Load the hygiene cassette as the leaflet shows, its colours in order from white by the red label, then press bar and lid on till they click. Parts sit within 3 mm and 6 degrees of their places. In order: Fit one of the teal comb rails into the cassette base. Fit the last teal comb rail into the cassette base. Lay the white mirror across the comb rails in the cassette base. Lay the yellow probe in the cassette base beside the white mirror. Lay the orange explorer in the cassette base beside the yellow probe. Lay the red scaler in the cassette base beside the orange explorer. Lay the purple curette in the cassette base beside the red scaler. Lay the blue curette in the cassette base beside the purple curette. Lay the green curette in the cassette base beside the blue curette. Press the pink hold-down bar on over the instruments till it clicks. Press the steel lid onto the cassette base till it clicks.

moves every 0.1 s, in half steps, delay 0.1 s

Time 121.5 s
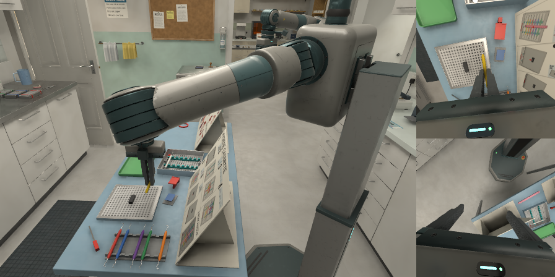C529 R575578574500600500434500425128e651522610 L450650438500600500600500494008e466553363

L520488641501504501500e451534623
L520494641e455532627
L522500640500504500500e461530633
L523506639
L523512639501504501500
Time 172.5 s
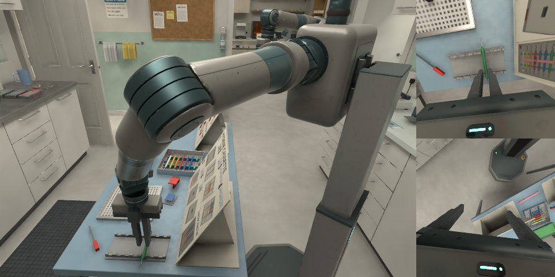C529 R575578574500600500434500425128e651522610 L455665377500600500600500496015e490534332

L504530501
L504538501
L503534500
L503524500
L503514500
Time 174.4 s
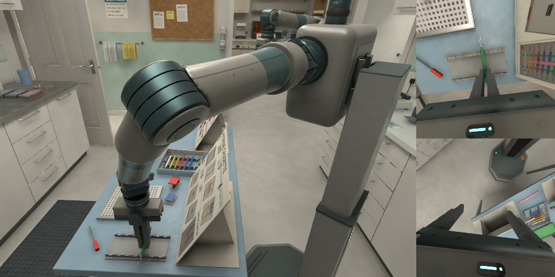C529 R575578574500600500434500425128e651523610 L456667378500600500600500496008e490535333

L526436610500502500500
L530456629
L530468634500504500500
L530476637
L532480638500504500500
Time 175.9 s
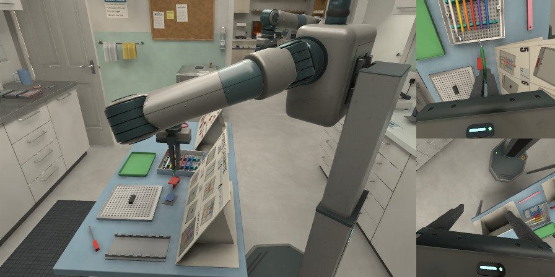C529 R575578574500600500434500425128e651522610 L472650462500600499600500490008e459563383

L551514630e484544644
L560522624
L564534611501502501500
L564546597
L551558573
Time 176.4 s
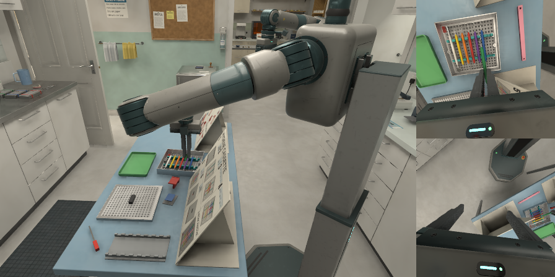C529 R575578574500600500434500425128e651522610 L482654489500600500599500489008e458573411

L536564547
L517554523
L509538508
L503520500
L501510499
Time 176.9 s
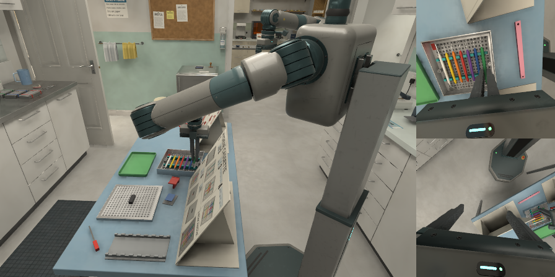C529 R576578574500600500434500425128e651522610 L488665497500600500599500488008e460580418

hold
L501502499
hold
hold
hold
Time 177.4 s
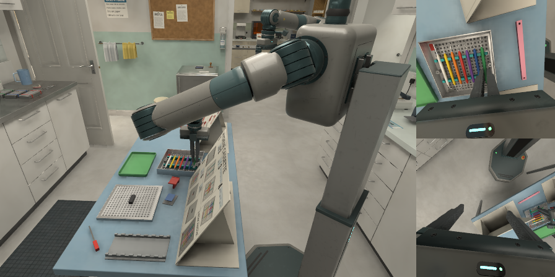C529 R576578574500600500434500425128e651522610 L488667497500600500599500488008e461581419

hold
hold
L500498497
L499498496
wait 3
L501514496
L501526496
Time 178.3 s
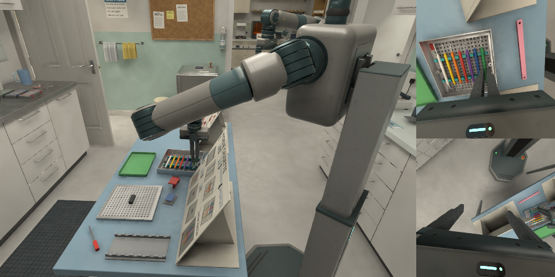C529 R576578574500600500434500425128e651522610 L488667497500600500599500488008e461581418

L501534496
L501528499500500500500
L501520499
L501512499500500500510
L501506499500500500505
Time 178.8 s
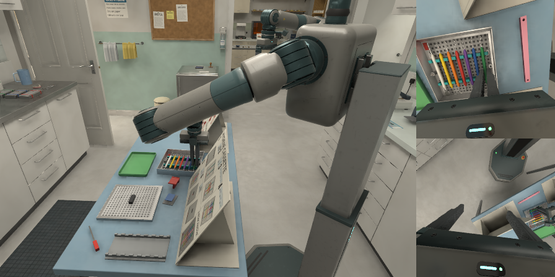C529 R576578574500600500434500425128e651522610 L488673497500600500599500488008e462584418

hold
hold
hold
L500500497
hold
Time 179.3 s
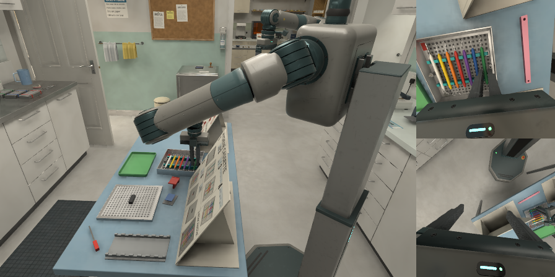C529 R576578574500600500434500425128e651522610 L488673497500600500599500488013e462584419

hold
hold
L501476499
L501450499
L508416497e482460501
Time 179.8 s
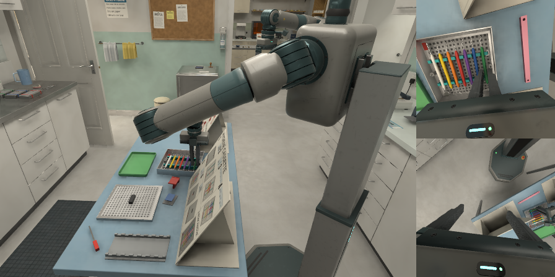C529 R576578574500600500434500425128e651522610 L488670497500600500599500488013e462583418

L521400490500500500514e479452501
L552414473500498500500
L585442457499494499500
L610476457499488499500
L617498475499484499500
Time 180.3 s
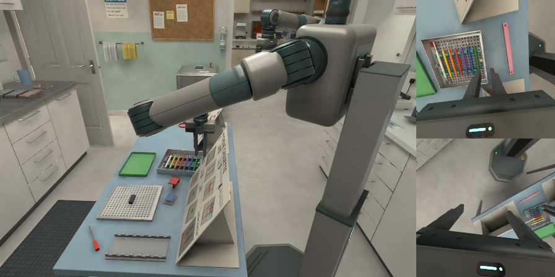C529 R576578574500600500434500425128e651522610 L497656493500600500600500490027e459577417

L613512517500486500500
L598520552500488500500
L572536561
L548550548
L526548525
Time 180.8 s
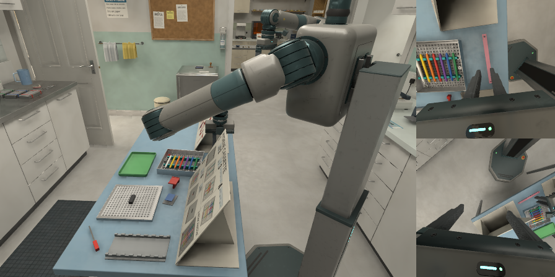C529 R576578574500600500434500425128e651522610 L517660499500600500600500499027e465587430

L511536508e511514514
L504520499
L500510497
hold
hold
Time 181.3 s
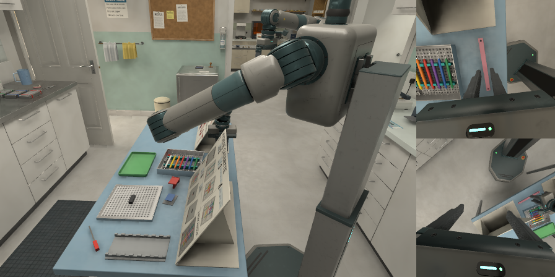C529 R576578574500600500434500425128e651522610 L519666501500600500600500499027e468591434

L500500497
hold
hold
hold
L500518497
L499536499
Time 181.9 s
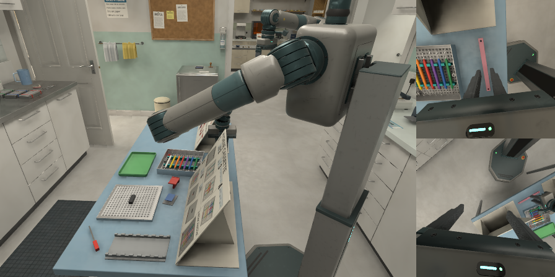C529 R576578574500600500434500425128e651522610 L519666501500600500600500499027e468591434

L499546499
L499544499
L500532497
L501522496
hold
